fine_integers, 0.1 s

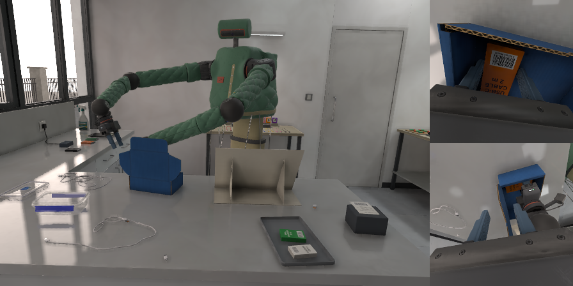R 903 -108 238, -19 36 -91, -91 -42 2, 46. L 769 -38 22, -1 0 -100, -42 91 1, 62. Base. Camera 1652 1192 590, -74 -63 -23, -65 76 2
90336,-10768,23750,-24265,15601,5339,4579,76868,-3807,2202,6781,-30607,-65,6239,0,0,0

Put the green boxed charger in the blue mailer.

90324,-10763,23764,-24281,15613,5320,4579,76906,-3784,5332,6785,-30606,-63,6238,0,11,-1
